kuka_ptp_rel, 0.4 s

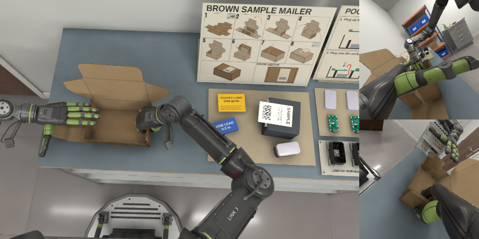R joints 51 43 -62 98 85 -67 -44, 439 -119 36, 1 -5 -100, 5 100 -5, 3, tips 16 42 121, 22 60 125, 4 61 124, -12 61 121, -28 80 109. L joints 47 52 -61 93 131 -55 -76, 428 118 87, -5 -50 -86, -6 86 -50, 96, tips 122 0 35, 26 -143 98, 5 -153 102, -17 -144 97, -37 -123 86. Torso joints 418. Base. Camera 163 -228 1014, 31 1 -95, 2 -100 0

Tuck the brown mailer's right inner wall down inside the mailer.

R: GRIP(0.1)
L: PTP_REL {A1 3.75, A2 5.79, A3 3.83, A4 -3.84, A5 0.79, A6 -11.79, A7 -1.30}
